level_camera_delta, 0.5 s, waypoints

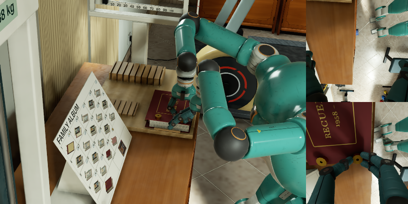R 159 1029 1550, 0 100 -1, 98 0 -20, 16, tips 0 -17 145, 12 16 146, -12 16 146. L 205 955 1355, -1 100 1, 99 1 -17, 126, tips 0 100 127, 12 -101 130, -12 -100 130. Base. Camera 1104, 3 53 85, 100 -5 0

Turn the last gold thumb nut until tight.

R502500501500626500485t500512495i500493497m500494498 L500499500i500500500m500500500
